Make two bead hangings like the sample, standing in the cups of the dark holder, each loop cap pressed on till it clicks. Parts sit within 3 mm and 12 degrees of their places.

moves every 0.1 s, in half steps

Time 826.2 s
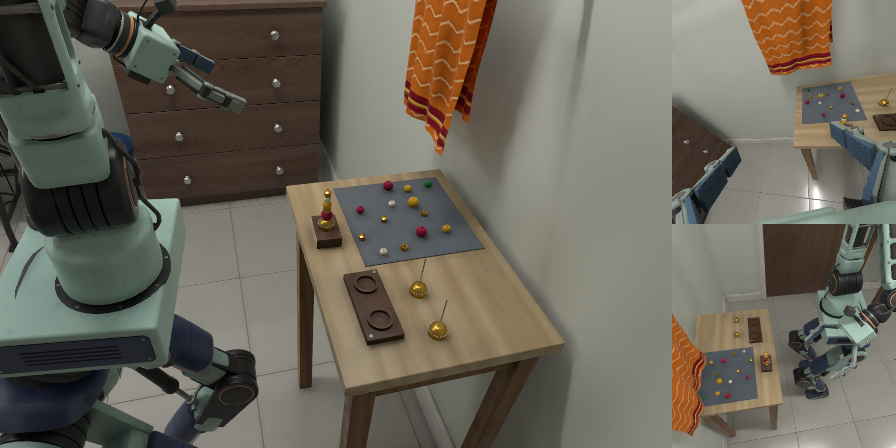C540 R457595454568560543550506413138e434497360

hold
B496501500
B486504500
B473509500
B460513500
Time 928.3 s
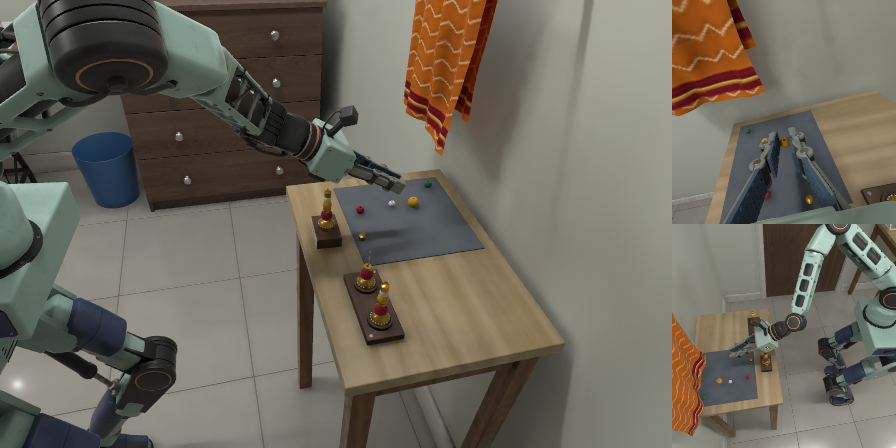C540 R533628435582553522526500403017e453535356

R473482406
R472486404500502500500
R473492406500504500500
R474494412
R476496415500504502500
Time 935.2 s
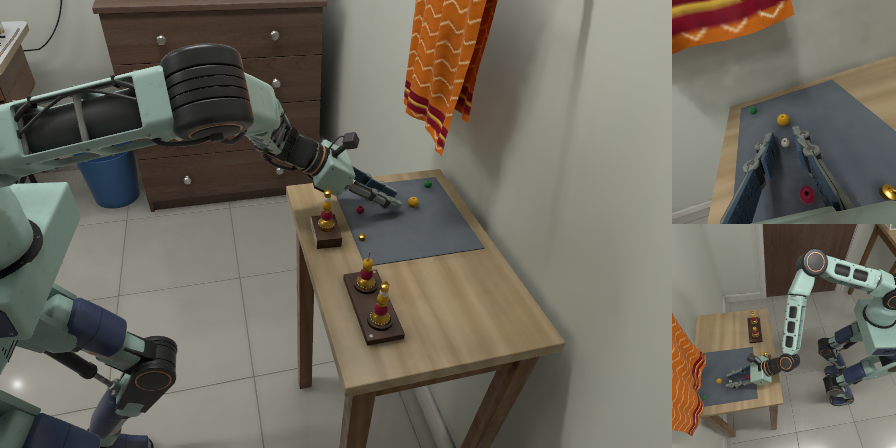C540 R537654458582556513515500401030e469562381

R500500500500500500480
hold
hold
hold
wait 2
R500498500500500500496
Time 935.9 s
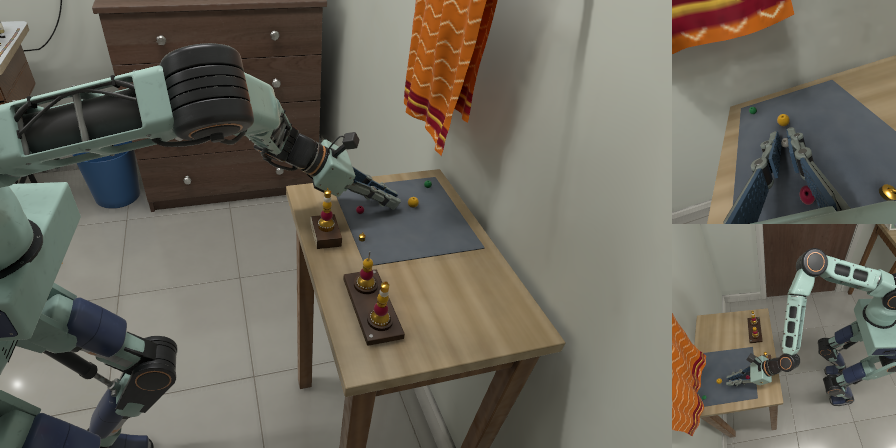C540 R537654458582556513515500401013e469562381

R498490500
R494478499
R488460496
R483446495
R480426488500498500500
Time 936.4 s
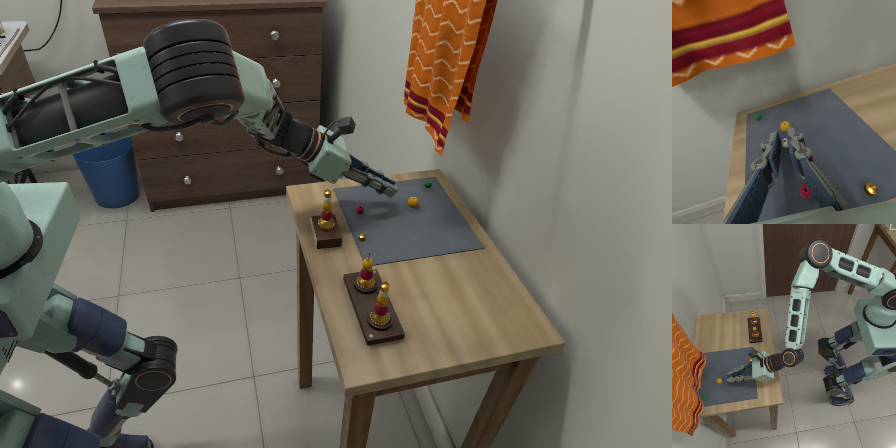C540 R534644457582555513516500401013e466555378

R477416478e470434462
R477420456500498500500e465432445
R479428434500498500500e454428433
R484444416500498500500e450436425
R487460407500498502500e447446420
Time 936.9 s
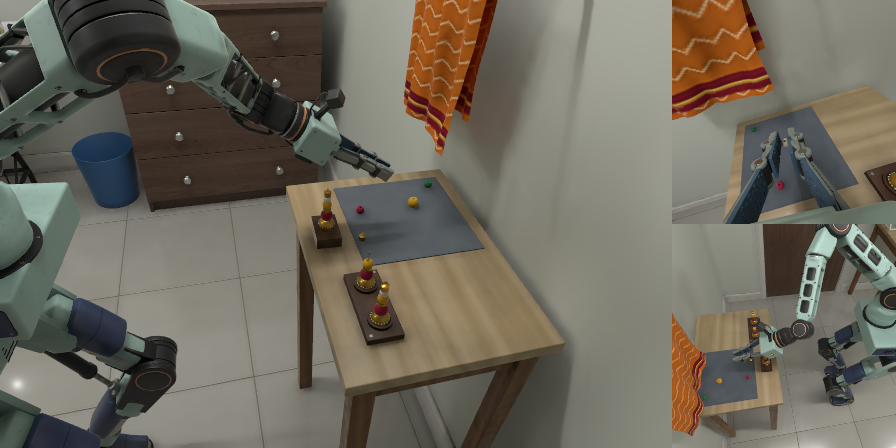C540 R528625440582555516519500402013e455536363

R490474401500498502500
R489482397500496500500
R487494396
R487504394500498500500
R486510402500498502500
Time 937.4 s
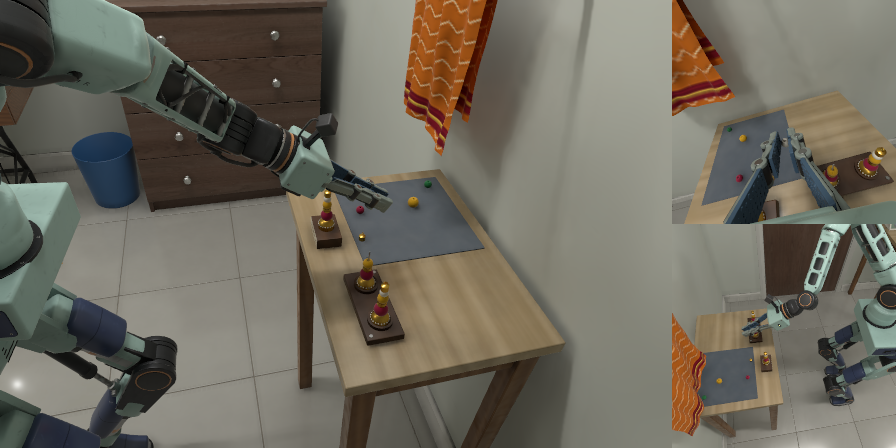C540 R525622415582555518521500402013e439527342

R483514408500498502500
R484518426500498500500
R488518441
R490514462
R494510477
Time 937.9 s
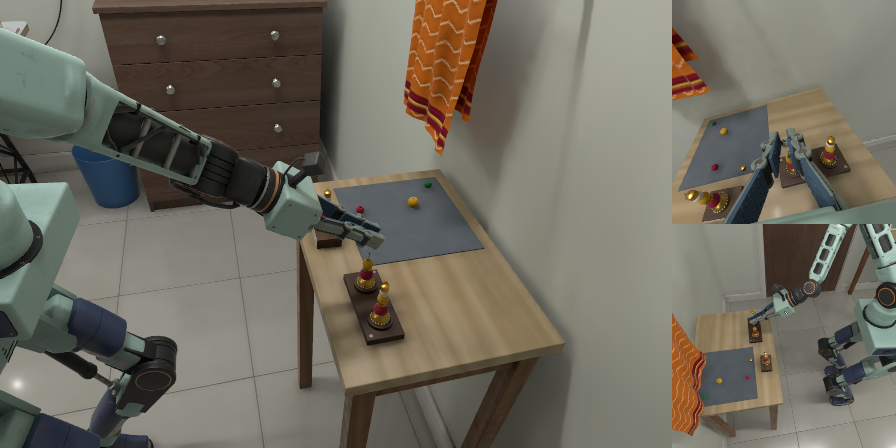C540 R521626396581555519523501403013e430529327

R498504489
hold
R500500500
hold
R500502500
R499506506
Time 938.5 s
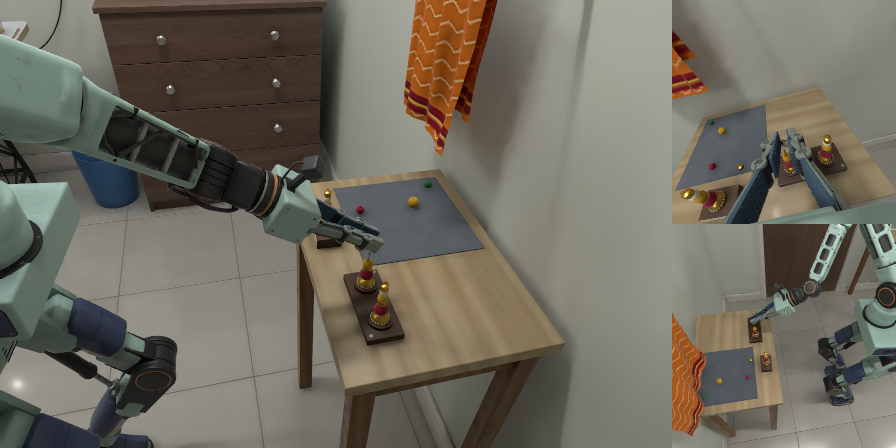C540 R520627395581555519522500403013e429529326

R498512512
R498512510
R499510506
R498510502
R500510500
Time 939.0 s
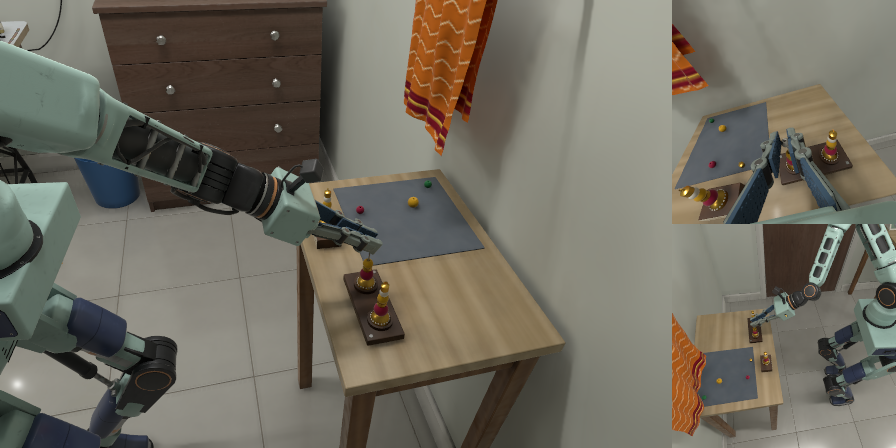C540 R520630397581555519522500403013e433532326

R500508500
R500508500
R500510500
R500512500
R500516500
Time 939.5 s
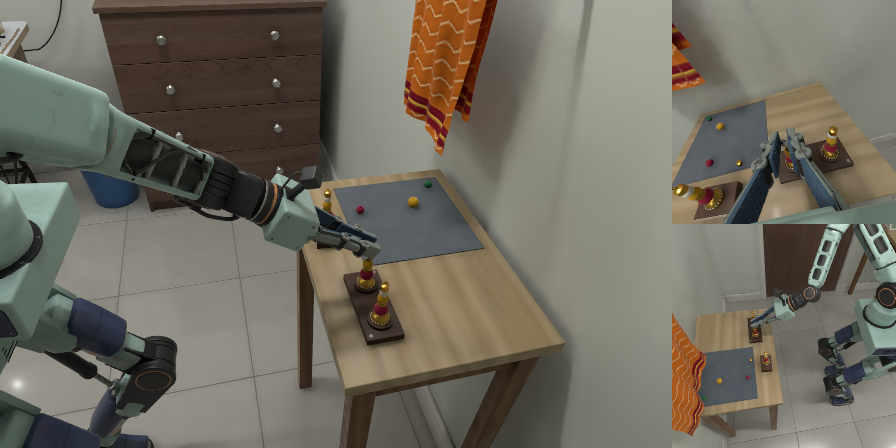C540 R520632397581555519522500403013e434535325

R500518500
R500516500
R500510500
R500504500
hold
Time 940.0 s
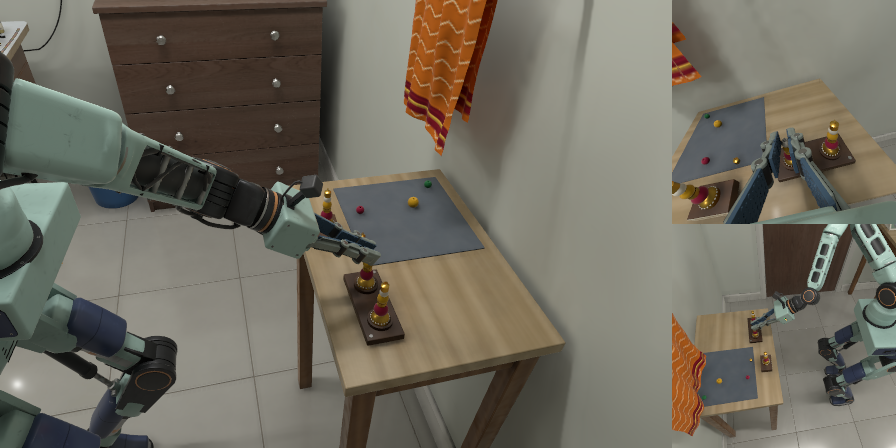C540 R520636397581555519522500403013e437538324

hold
R500500500500500500514
hold
hold
hold
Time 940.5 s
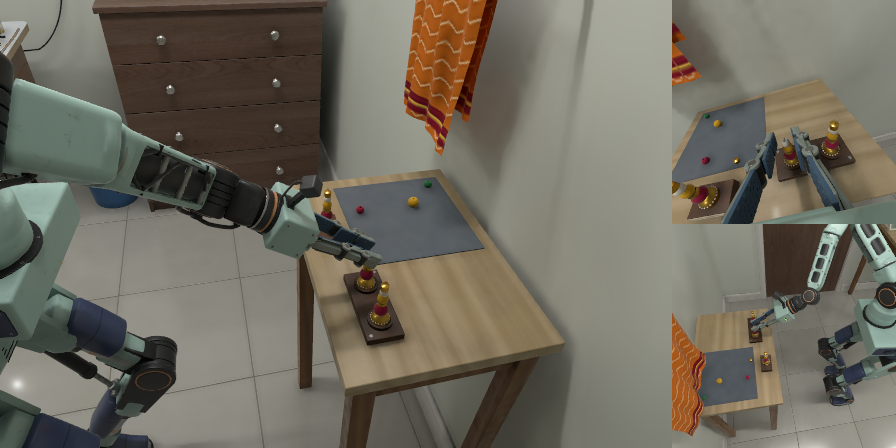C540 R520636397581555519522500403028e437538324

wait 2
R488492498500500500494
R475480494
R464460496500496500500
R461446502498490502500
R473424516497480504500
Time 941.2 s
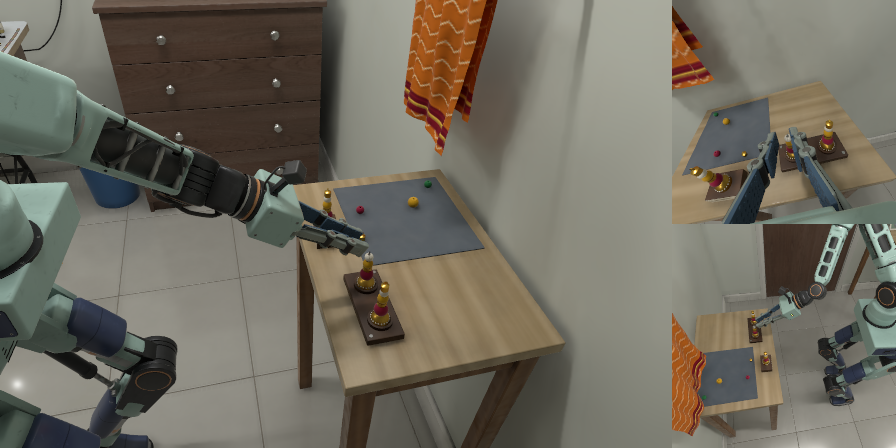C540 R513628396580556521526500403022e427529325

R489408531497472506500
R502404547497470508500
R510424561497468508500
R515486565495466505500
R514554561497468506500
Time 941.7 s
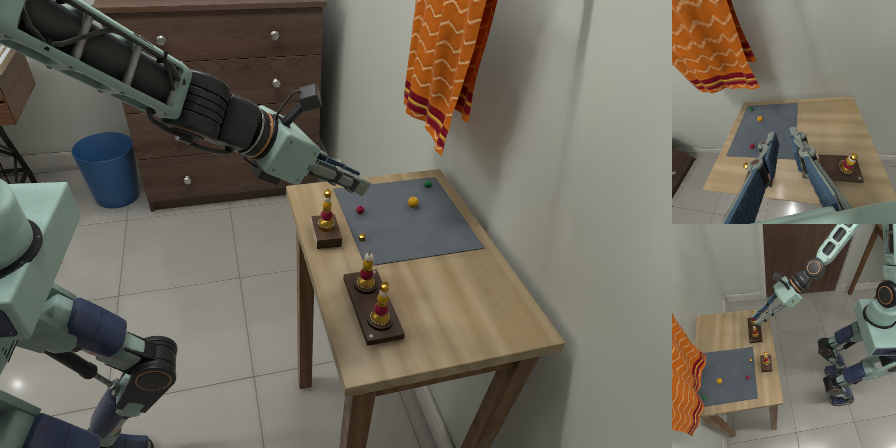C540 R513609410568561540552498415022e413512338

R513594553497468506500
R509606542497468506500
R508608538497468506500
R508606536497470506500
R511590532497478504500
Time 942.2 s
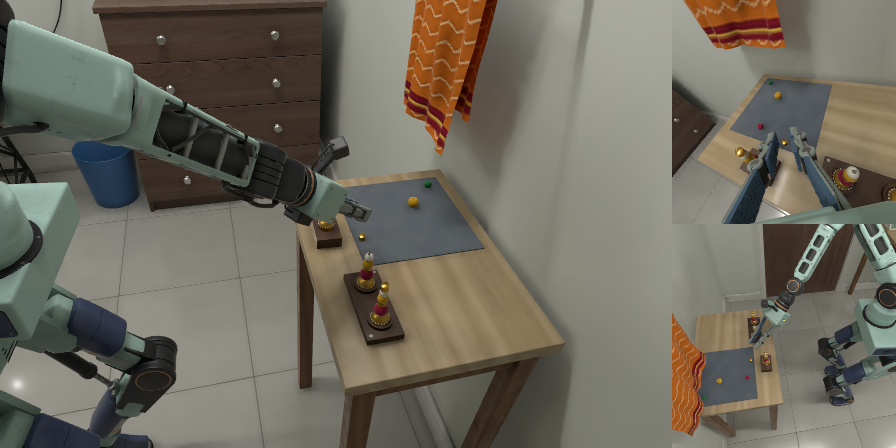C540 R517636422550566557575500434022e438534331

R512570524498490502500
R509548518
R508532513
R505516505
hold
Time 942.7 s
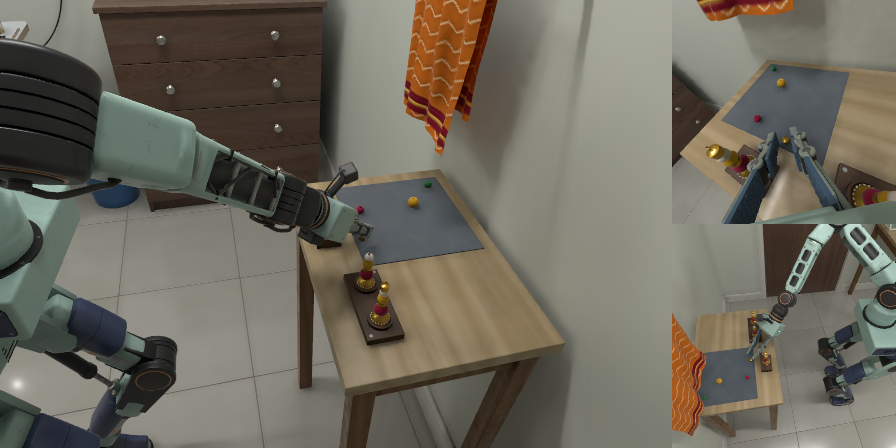C540 R519648427547566558578500437022e447544332

hold
hold
R503508509
R506516513500498500500
R508522513
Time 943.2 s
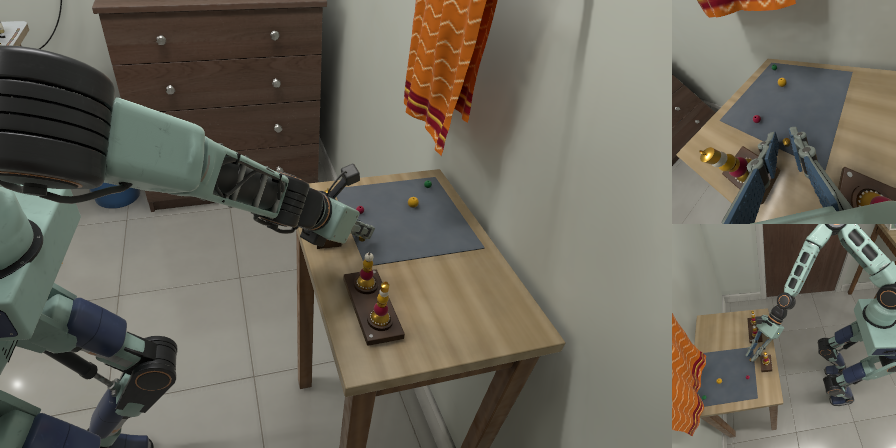C540 R520650428546566559578500438022e449546333

R506522511
R505518509
R504510503
R502504500
hold
